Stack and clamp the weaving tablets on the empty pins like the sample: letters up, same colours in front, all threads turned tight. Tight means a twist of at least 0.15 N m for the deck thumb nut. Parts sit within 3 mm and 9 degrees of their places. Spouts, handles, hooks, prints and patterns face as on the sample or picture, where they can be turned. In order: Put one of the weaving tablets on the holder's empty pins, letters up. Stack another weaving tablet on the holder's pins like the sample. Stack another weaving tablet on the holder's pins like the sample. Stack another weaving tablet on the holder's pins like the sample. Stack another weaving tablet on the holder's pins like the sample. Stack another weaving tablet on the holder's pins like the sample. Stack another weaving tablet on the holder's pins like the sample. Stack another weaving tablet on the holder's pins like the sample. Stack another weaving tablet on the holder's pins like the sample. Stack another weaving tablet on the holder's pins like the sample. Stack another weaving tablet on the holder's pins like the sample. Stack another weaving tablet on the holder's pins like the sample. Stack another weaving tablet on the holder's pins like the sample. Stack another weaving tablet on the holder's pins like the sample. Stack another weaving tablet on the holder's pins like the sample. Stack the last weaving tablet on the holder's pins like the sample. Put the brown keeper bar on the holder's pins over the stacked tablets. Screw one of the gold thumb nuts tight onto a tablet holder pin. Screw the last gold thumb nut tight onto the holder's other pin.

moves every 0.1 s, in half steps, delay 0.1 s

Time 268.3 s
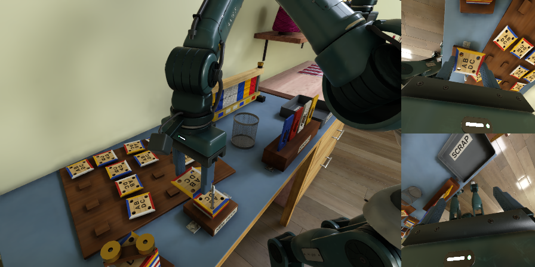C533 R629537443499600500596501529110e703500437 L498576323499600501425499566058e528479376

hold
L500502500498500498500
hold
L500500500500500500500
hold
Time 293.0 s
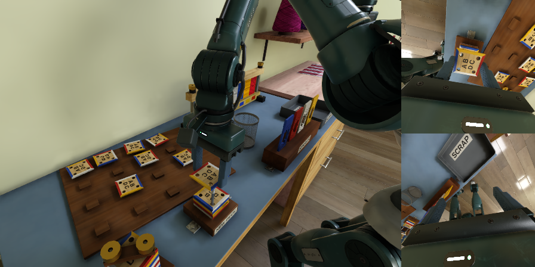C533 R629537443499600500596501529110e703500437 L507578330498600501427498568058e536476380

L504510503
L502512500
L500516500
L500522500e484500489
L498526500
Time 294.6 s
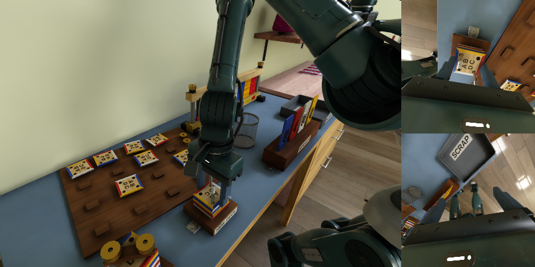C533 R629537443499600500596501529110e703500437 L508595331499600501427498568058e524482375

L500500500500500500507
hold
hold
L500486500
L500460500
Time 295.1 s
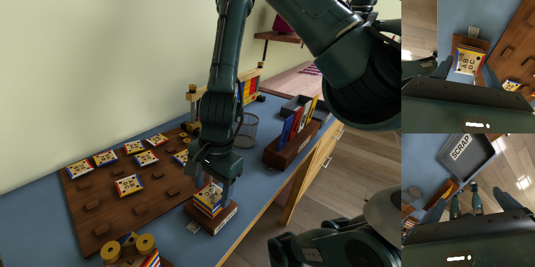C533 R629537443499600500596501529110e703500437 L508595331499600501427498568068e525482375

L500434502
L498414502500498500500
L476424507500482500500e549488530
L439456520500456500500e515518529
L413488527500440498500
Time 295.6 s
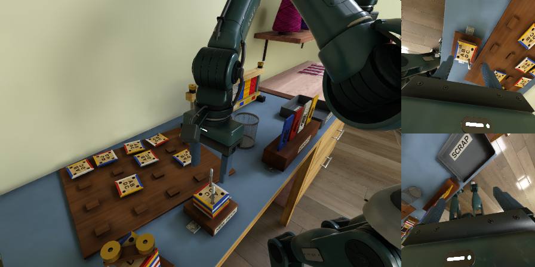C533 R630537443499600500596501529110e703500437 L504576333498600501420498560065e537476382

L407510528500436498500
L409524529500436500500
L413538527502440502500e454558505
L415550526502440502500e452558496
L418552524500442500500e453558493
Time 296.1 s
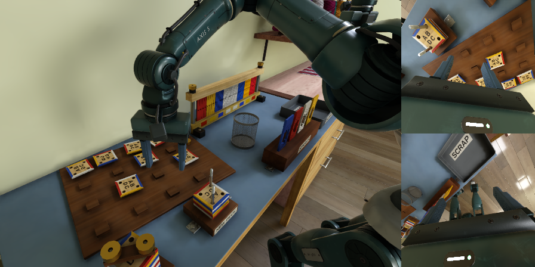C533 R629537443499600500596501529110e703500437 L479582340499600500400499506065e528492387

L417552526500442500500
L419552527502442502500
L426548524502446502500
L437538520502456502500
L457524512502472502500
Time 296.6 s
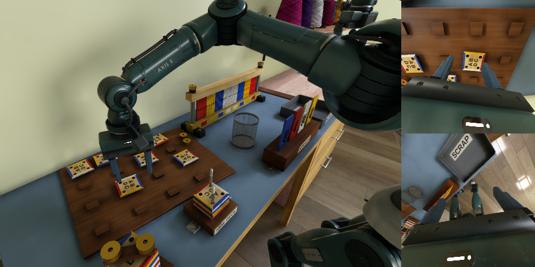C533 R629537443499600500596501529110e703500437 L458596347501600500411501455065e516509385

L480512506502486502500
L493504503
hold
L500500498500500500500
hold
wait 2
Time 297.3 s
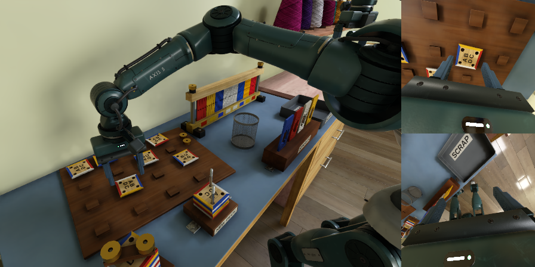C533 R629537443499600500596501529110e703500437 L454598348500600501416500446065e513514383

L500514500
L500528500500502500500
L500532500e493512495
L500526500
L500518500
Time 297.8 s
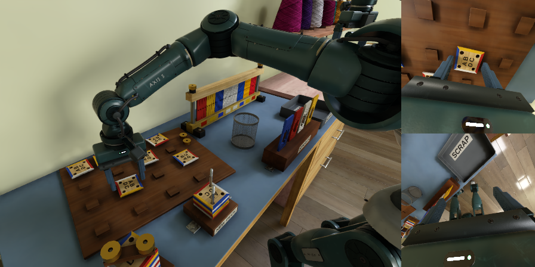C533 R629537443499600500596501529110e703500437 L454603348500600501415500447065e512516382

L500510502
hold
hold
L500500500
hold
L500500500500500500488
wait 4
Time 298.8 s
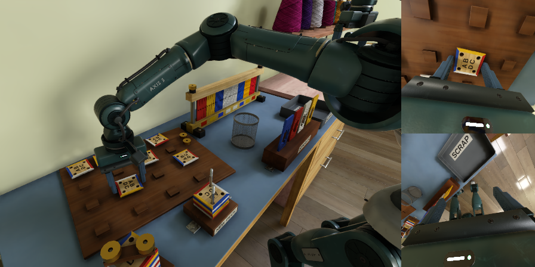C533 R629537443499600500596501529110e703500437 L454605349500600501415500447065e512518382

hold
L500496500
L502478498
L507456495500506500490
L527448485500524500500
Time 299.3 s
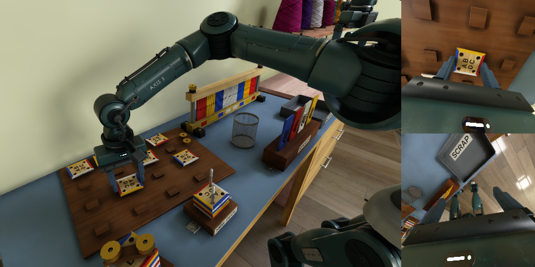C533 R629537443499600500596501529110e703500437 L454603348500600501415500447058e512517382

L551448471500542500500e523444509
L564450464498552500500e525436505
L573452460498558498500
L576454458498560498500
L576454458500562498500
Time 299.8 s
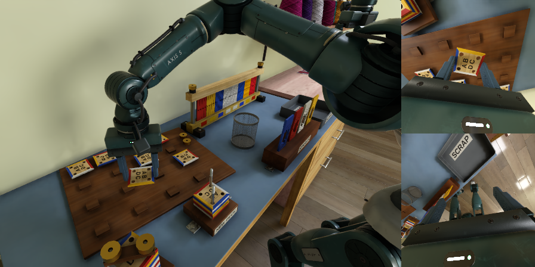C533 R629537443499600500596501529110e703500437 L468589341499600501401499483058e519501384

L574454458500560500500e529440489
L574456456498560500500e530438484
L576462456498564498500
L576472458498564498500
L564490464500554498500
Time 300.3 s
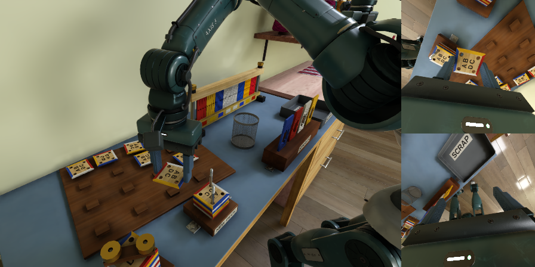C533 R629537443499600500596501529110e703500437 L489577329499600501409499541058e527485381

L546506474500538498500
L525508485498522500500
L509504494
L502500498500502500500
hold
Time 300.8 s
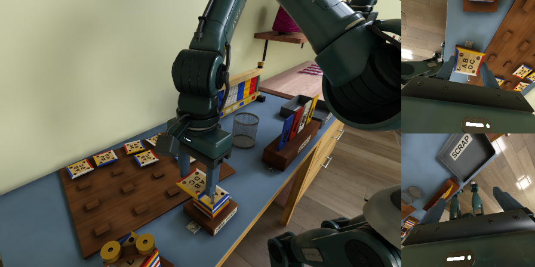C533 R629537443499600500596501529110e703500437 L499577323499600501426499567058e529479377

hold
hold
L513502517
L528504532500502500500e533490519
L535504538e540488522
